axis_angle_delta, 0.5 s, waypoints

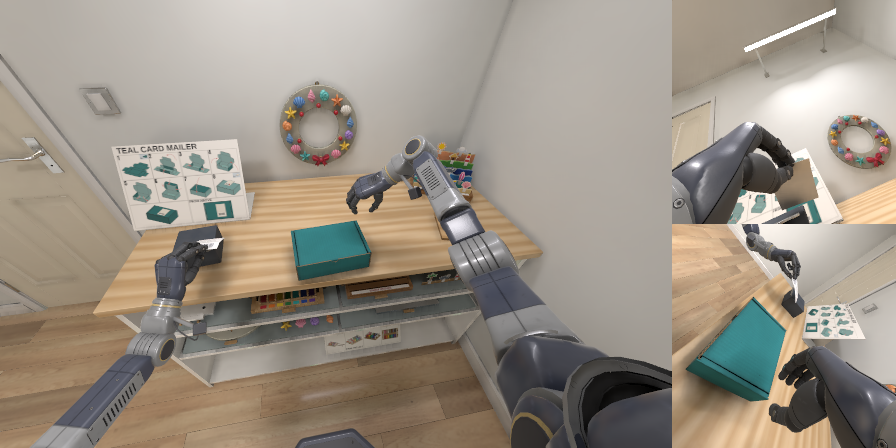R 679 -188 966, 24 3 -97, 5 100 4, 36, tips 15 21 124, 21 72 125, 4 72 125, -12 73 122, -27 75 109. L 586 281 956, 93 -30 -20, -22 -3 -98, 0, tips 15 -42 124, 23 -52 125, 7 -53 125, -9 -40 59, -21 -40 54. Base. Camera 117 -12 1428, 73 -11 -67, -15 -99 0

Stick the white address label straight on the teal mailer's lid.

right position: 0.0 0.0 0.0; gripper: 3.6; thumb: 0.0 0.0 0.0; index: 0.0 0.0 0.0; middle: 0.0 0.0 0.0; ring: 0.0 0.0 0.0; little: 0.0 0.0 0.0
left position: -0.3 -12.0 0.3; rotation: 0.17 -0.84 -0.52 1.7; gripper: 0.0; thumb: 0.2 -1.5 -0.6; index: -0.2 0.8 -0.3; middle: -0.1 0.7 -0.4; ring: -0.1 -0.2 -0.3; little: 0.0 -0.2 -0.3
base: 0.0 0.0 0.0
